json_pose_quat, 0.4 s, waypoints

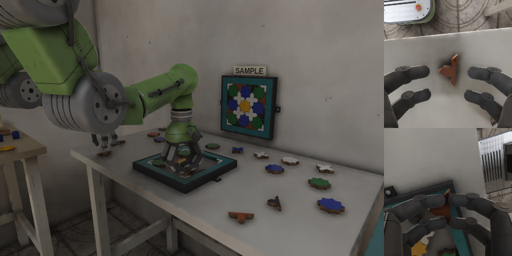R 391 -103 59, 0 0 -100, -97 25 0, 3, tips 18 -11 130, 18 8 131, -18 9 130, -18 -10 131. L 372 323 37, 0 -1 -100, 11 99 -1, 47, tips 18 32 131, 18 -31 130, -18 -31 130, -18 31 130. Base. Camera -76 -592 362, 70 67 -25, 69 -72 -1
{"right": {"position": [0.391, -0.103, 0.059], "rotation": [0.003, 0.611, -0.791, 0.001], "gripper": 0.003, "thumb": [0.018, -0.011, 0.130], "index": [0.018, 0.008, 0.131], "middle": [-0.018, 0.009, 0.130], "ring": [-0.018, -0.010, 0.131]}, "left": {"position": [0.372, 0.323, 0.037], "rotation": [0.000, -0.056, -0.998, 0.007], "gripper": 0.047, "thumb": [0.018, 0.032, 0.131], "index": [0.018, -0.031, 0.130], "middle": [-0.018, -0.031, 0.130], "ring": [-0.018, 0.031, 0.130]}, "base": [0.000, 0.000, 0.000]}

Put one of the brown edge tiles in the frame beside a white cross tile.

{"right": {"position": [0.409, -0.038, 0.047], "rotation": [0.001, 0.699, -0.715, -0.003], "gripper": 0.001, "thumb": [0.018, -0.006, 0.127], "index": [0.018, -0.001, 0.125], "middle": [-0.018, 0.000, 0.124], "ring": [-0.018, 0.001, 0.124]}, "left": {"position": [0.370, 0.332, 0.023], "rotation": [0.002, -0.057, -0.998, 0.002]}}
